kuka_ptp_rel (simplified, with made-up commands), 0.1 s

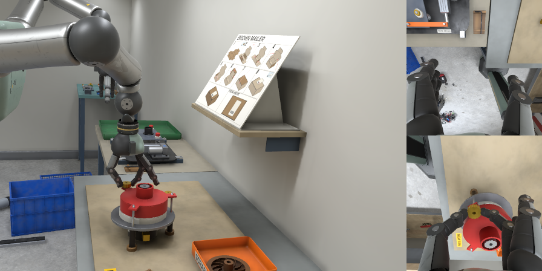R joints 104 38 -113 119 -72 2 157, 450 -171 154, 1 0 -100, 98 21 1, 20, tips 0 -20 145, 23 86 142, 0 18 146, -23 83 143. L joints -8 132 7 126 -60 30 -130, 398 392 312, 0 0 -100, 0 -100 0, 126, tips 0 76 145, 23 -74 147, 0 -74 147, -23 -74 147. Torso joints 824. Base. Camera 372 -1280 572, 25 94 -23, 97 -24 8

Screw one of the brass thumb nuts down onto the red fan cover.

R: PTP_REL {A1 -0.09, A2 0.11, A3 0.12, A4 0.05, A5 0.07, A6 -0.04, A7 0.60}
R: GRIP(5.1)
